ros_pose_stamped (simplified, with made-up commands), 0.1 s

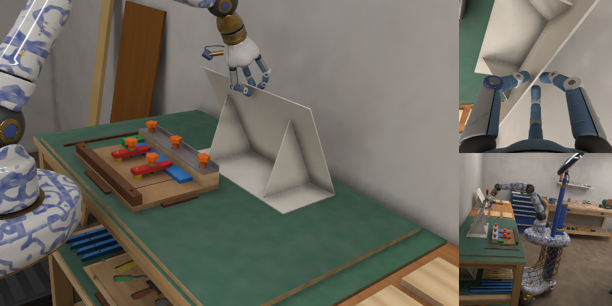R 674 -57 274, 50 3 -86, 86 6 50, 19, tips 0 -20 146, 13 9 146, -14 9 144. Base. Camera -126 -945 593, 59 71 -39, 79 -61 8
pose: {position: {x: 0.6741, y: -0.0567, z: 0.2739}, orientation: {x: 0.659, y: 0.706, z: 0.188, w: 0.181}}
gripper: {position: 0.0190}
thumb: {thumb_x: 0.0000, thumb_y: -0.0198, thumb_z: 0.1458}
index: {index_x: 0.0132, index_y: 0.0090, index_z: 0.1455}
middle: {middle_x: -0.0141, middle_y: 0.0090, middle_z: 0.1442}
base: {forward: 0.0000, left: 0.0000, turn_left: 0.000}

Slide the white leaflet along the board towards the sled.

pose: {position: {x: 0.6737, y: -0.0570, z: 0.2748}, orientation: {x: 0.659, y: 0.706, z: 0.188, w: 0.181}}
gripper: {position: 0.0316}
thumb: {thumb_x: 0.0000, thumb_y: -0.0261, thumb_z: 0.1461}
index: {index_x: 0.0201, index_y: 0.0119, index_z: 0.1466}
middle: {middle_x: -0.0195, middle_y: 0.0115, middle_z: 0.1465}
base: {forward: 0.0000, left: -0.0001, turn_left: 0.000}
